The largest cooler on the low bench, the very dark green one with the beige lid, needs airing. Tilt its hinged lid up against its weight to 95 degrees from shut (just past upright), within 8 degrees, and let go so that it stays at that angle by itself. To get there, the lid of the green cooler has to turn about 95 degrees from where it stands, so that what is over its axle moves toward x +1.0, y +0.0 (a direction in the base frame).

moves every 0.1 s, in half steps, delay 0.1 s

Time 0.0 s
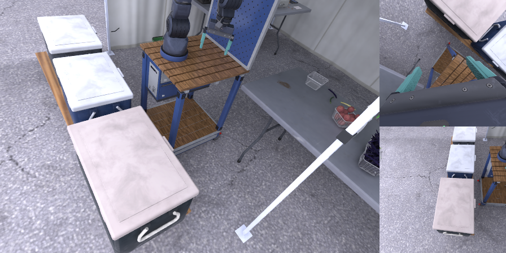C546 R551632507495600496401495512110e514531621

hold
R497506497496504502500
R494516492492510503500
R488536484480520507500
R480560474472532510500
R471584463462546512500
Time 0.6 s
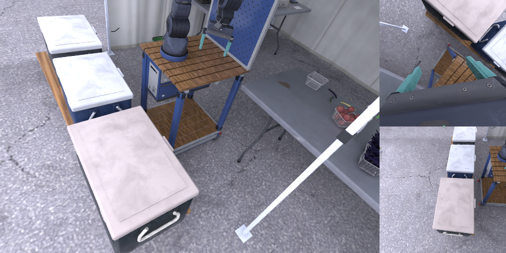C546 R550635505492599491402494518110e514531621

R466604458457558512500
R463618452455566508500
R463626455455568505500
R463632455459570500500
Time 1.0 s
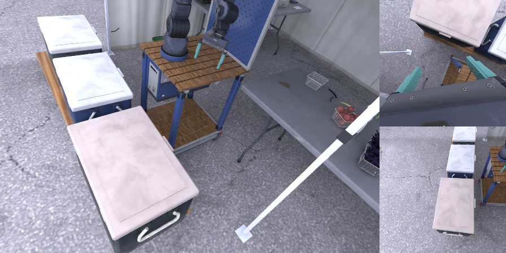C546 R544650499481594473412495548110e516532614

R464634459464570497500
R466636460469570493500
R466638463470570491489e564536388
R467638465471570490500e574544386
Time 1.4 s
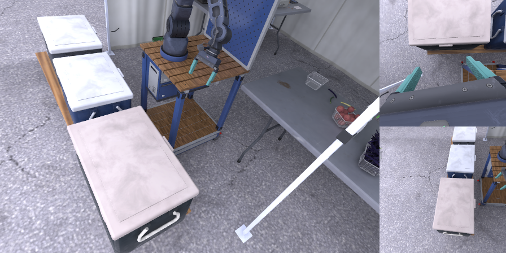C546 R539671492470589465436508576110e523536598

R469638469473570488477e584552385
R469638472473568488500e590560387
R471638473473568488466e597570388
R473638473470568489500e610580392
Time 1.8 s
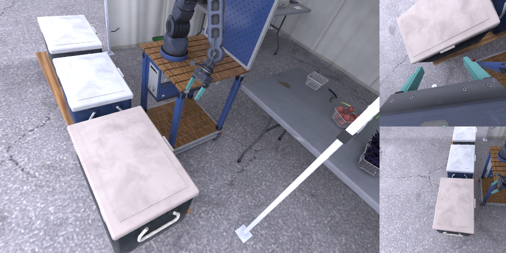C546 R534693487463586465468524592077e536545580

R473638473468568490489e624592397
R473640476464566492500
R475640477461564492494
R478638480456562495500
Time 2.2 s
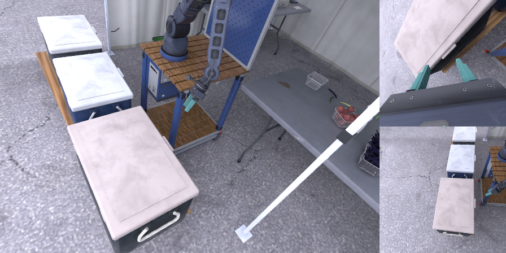C546 R530714483455582466503540592058e557560564

R481632480453558498500e677650443
R482626484450556501500e659656448
R484620485446550502500e642660454
R485614486442546504500e611656450
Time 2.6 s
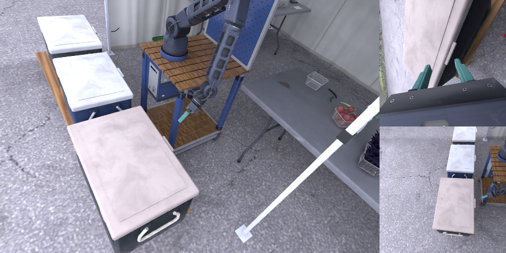C546 R527735480444574463530560574058e582583555

R488608489441540505500e599656455
R490600491442536507500
R495582493449528508500
R496564496458522507500
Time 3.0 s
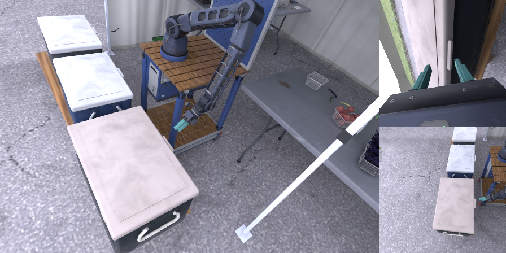C546 R525752478433560456541579545058e597607549

R497540497471514506500
hold
R500510500
hold
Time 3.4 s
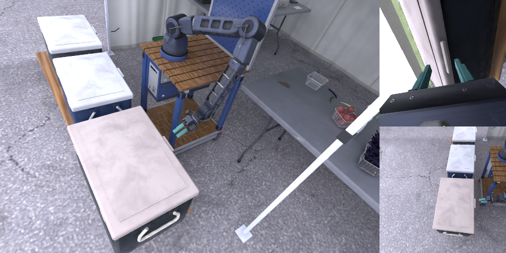C546 R524758478428551453542586528058e603617549

hold
hold
R499500499499500501472
R493508499496500507500
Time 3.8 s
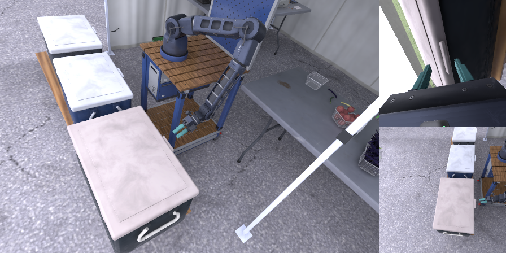C546 R524759478428550452542586528058e603617549

R484520499491500513500
R473534497485500522500
R463542496481498529500
R456544489479498532500
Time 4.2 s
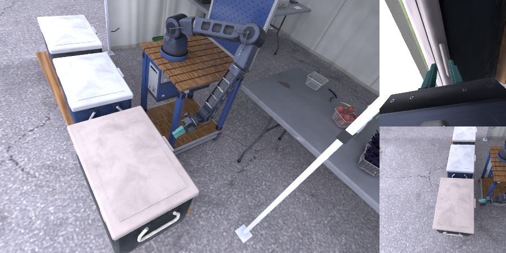C546 R521763478424540450534591522030e608628549

R453540486477498534500
R451532482479500532500
R457522479483500528500
R462514482488500519500
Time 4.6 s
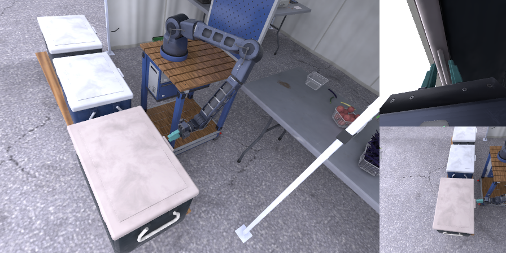C546 R514768475418521446517598512030e612649548

R472508486
R484504491
hold
hold
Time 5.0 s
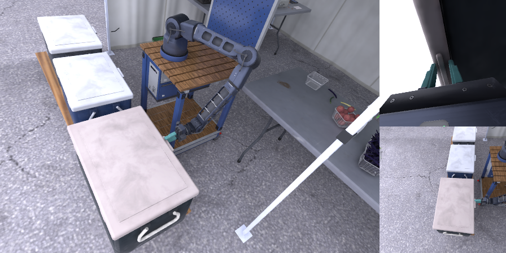C546 R510769473418516445513599509030e612655546

R499500499500500500470
hold
hold
hold
hold
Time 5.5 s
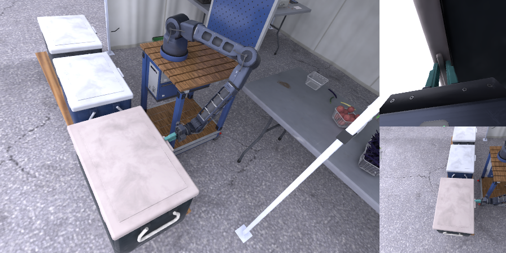C546 R510769473418515445512599508013e612655546

hold
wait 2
R499496499504500496500
R499486499504500493500
R497464497508500488500
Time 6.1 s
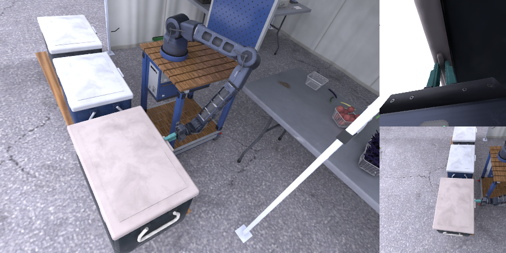C546 R510769473418514445512599508014e612655547

R494440495511500485500e487408505
R490410493512500481500
R485394489515500478500
R480380487517500475500
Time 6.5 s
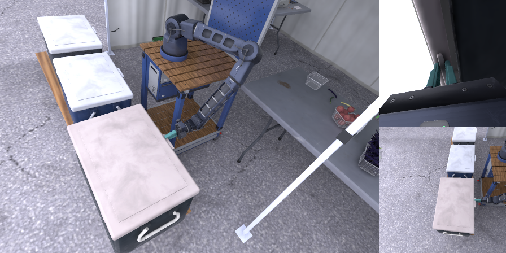C546 R509760473419523446519597513014e610639547

R474368481519500474500
R466364477519500471500e411304511
R462362473520500469500e399306516
R455364469520500469500e386312521
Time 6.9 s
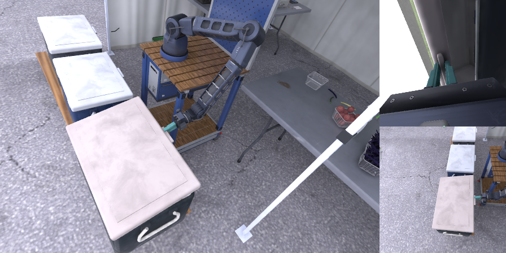C546 R506741470423539449532592522014e599610549

R450366465520500469500e372318521
R443368461520500469500e358328522
R439372457519500471500
R433374455519498471500
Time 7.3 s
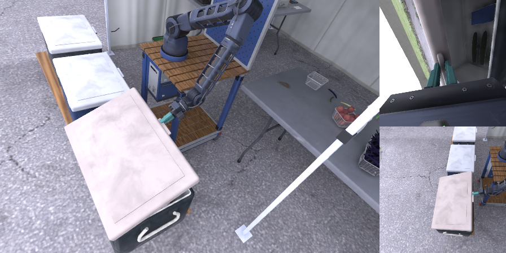C546 R499721466430556454546583531014e579583552

R428378451517498472500
R426384448516498474500
R420390445513498477500
R417394443513498477500
